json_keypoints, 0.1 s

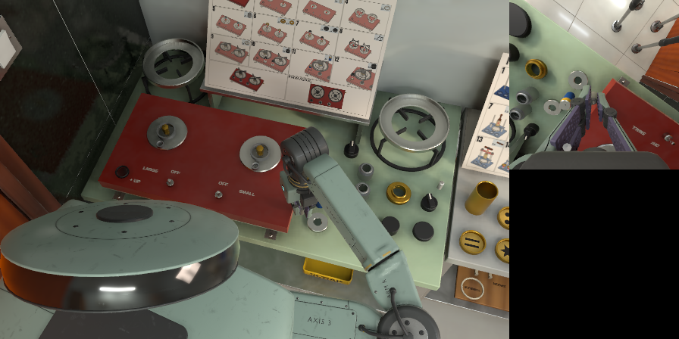R 511 -81 859, 0 -1 -100, -66 75 0, 9. Base. Camera 32 -237 1918, 43 24 -87, 41 -91 -5
{"arm": {"points": [511.1, -79.8, 978.9, 520.6, -91.7, 859.0, 501.2, -69.9, 858.9]}, "base": [0.0, 0.0, 0.000]}

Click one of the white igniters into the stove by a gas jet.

{"arm": {"points": [528.7, -45.5, 993.2, 536.4, -51.6, 873.2, 520.9, -38.9, 873.2]}, "base": [-0.1, -0.2, 0.000]}
